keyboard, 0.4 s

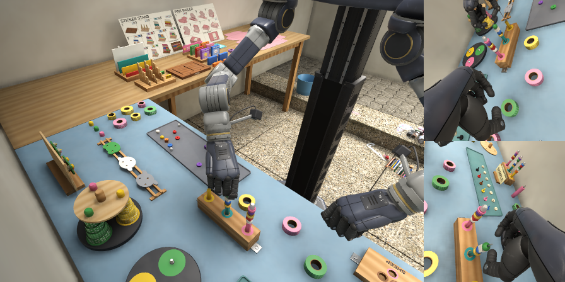R 44 498 428, 1 100 -3, 16 -3 -99, 14, tips 17 27 107, 17 67 108, 6 43 74, -10 41 65, -22 41 58. L 297 502 319, -2 100 0, 99 2 -11, 9, tips 17 -30 107, 18 -64 108, 6 -44 74, -10 -40 66, -21 -39 59. Base. Camera 1444, 0 62 79, 100 0 0

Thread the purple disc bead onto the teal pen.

R> a14 r28 w36 e1 ring 0 -1 1 little 1 -1 2 L> x1
